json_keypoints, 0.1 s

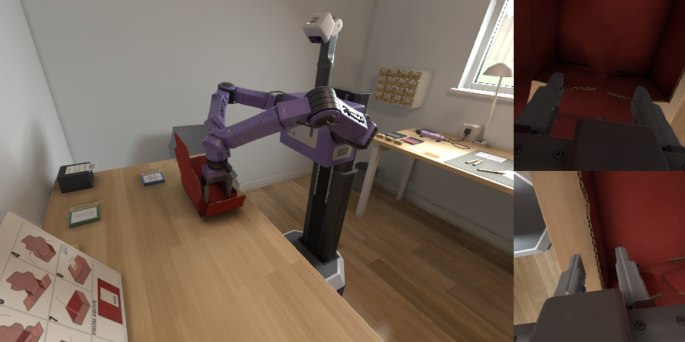R 482 -91 68, 0 18 -98, 100 -1 0, 36. L 564 79 82, 1 -9 -100, -100 1 -1, 77. Base. Camera 839 816 579, -46 -77 -45, -87 50 3
{"right": {"points": [482.1, -112.3, 186.3, 454.1, -91.1, 68.2, 510.5, -91.5, 68.2]}, "left": {"points": [562.9, 90.9, 201.7, 515.1, 79.9, 81.9, 612.2, 79.1, 82.6]}, "base": [0.0, 0.0, 0.000]}

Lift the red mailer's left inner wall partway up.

{"right": {"points": [490.9, -133.1, 242.3, 463.6, -107.1, 125.1, 517.8, -118.3, 123.0]}, "left": {"points": [560.3, 92.5, 190.9, 511.0, 80.5, 71.6, 609.4, 79.4, 71.6]}}
